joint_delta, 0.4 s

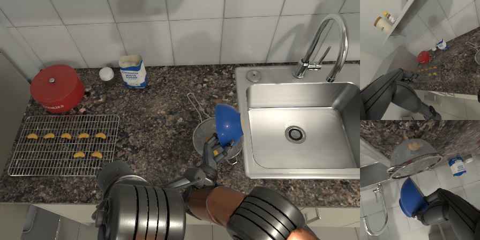R joints -10 75 -19 85 73 -81 -136, 552 -337 190, -18 -97 19, 90 -24 -36, 0, tips 12 34 104, 18 43 105, 4 44 105, -11 49 103. L joints -36 33 -6 81 -42 49 49, 550 -33 460, 0 0 -100, -100 0 0, 81, tips 13 10 103, 18 -89 104, 3 -89 105, -11 -90 102. Torso joints 326. Camera 375 -33 924, 40 -29 -87, -69 -72 -7

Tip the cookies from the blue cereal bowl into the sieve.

R492532481470509478398500t507538475i498476486m500491495r501491496 L500499500501500500500500
